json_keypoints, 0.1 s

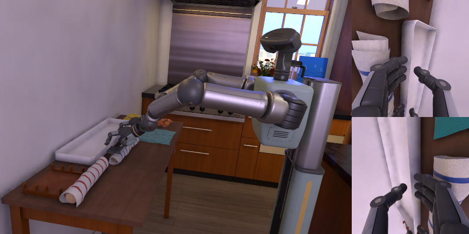R 802 -95 61, 80 0 -60, -60 -1 -80, 15, tips 0 -16 145, 23 16 147, 0 16 147, -23 16 147. L 794 78 63, 81 0 -59, 59 0 81, 14, tips 0 17 145, 23 -15 146, 0 -15 147, -23 -15 147. Base. Camera 355 1157 545, 12 -96 -27, -99 -14 8
{"right": {"points": [705.7, -94.9, 133.5, 812.2, -94.9, 75.3, 791.1, -95.3, 47.3], "thumb": [0.0, -16.5, 145.1], "index": [23.0, 16.3, 146.5], "middle": [0.0, 16.3, 147.0], "ring": [-23.0, 15.7, 146.9]}, "left": {"points": [697.4, 77.1, 134.3, 804.3, 77.6, 77.1, 784.0, 77.5, 49.4], "thumb": [0.0, 16.7, 144.8], "index": [23.0, -14.9, 146.5], "middle": [0.0, -15.3, 146.6], "ring": [-23.0, -15.4, 146.9]}, "base": [0.0, 0.0, 0.000]}

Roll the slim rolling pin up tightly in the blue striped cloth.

{"right": {"points": [714.0, -95.2, 129.7, 821.0, -94.9, 72.6, 799.5, -95.3, 43.6], "thumb": [0.0, -16.7, 144.5], "index": [23.0, 17.0, 146.5], "middle": [0.0, 17.1, 147.7], "ring": [-23.0, 17.6, 147.4]}, "left": {"points": [705.2, 78.3, 129.2, 813.2, 78.5, 73.8, 791.9, 78.2, 44.3], "thumb": [0.0, 17.1, 144.6], "index": [23.0, -17.8, 147.1], "middle": [0.0, -17.9, 147.1], "ring": [-23.0, -17.0, 147.0]}, "base": [-0.2, 0.0, 0.000]}
